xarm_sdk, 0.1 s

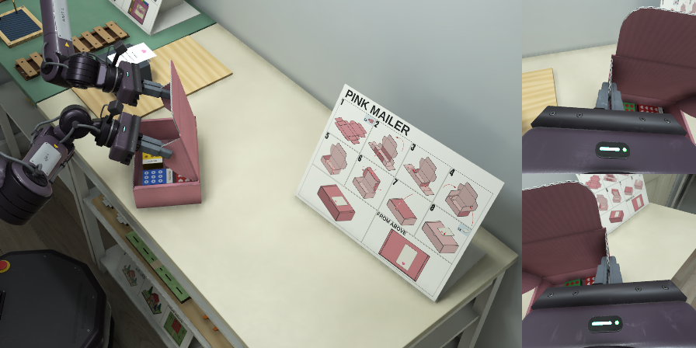R 516 -57 967, 90 -7 -44, -9 -100 -3, 3. L 512 149 967, 89 10 -44, 12 -99 2, 3. Base. Camera 649 -1207 2090, 5 69 -73, 100 -7 0
right.set_servo_cartesian([515.6, -56.7, 967.1, -176.1, -63.9, -8.5])
right.set_gripper_position(22)
left.set_servo_cartesian([511.8, 148.8, 966.9, 177.3, -63.7, 9.1])
left.set_gripper_position(23)
base.move(0.0, 0.0, 0.0)

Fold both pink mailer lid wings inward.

right.set_servo_cartesian([498.1, -55.9, 951.1, -173.4, -66.4, -10.6])
right.set_gripper_position(28)
left.set_servo_cartesian([494.1, 148.1, 951.4, 174.2, -66.5, 11.4])
left.set_gripper_position(28)
base.move(0.1, -0.1, 0.0)
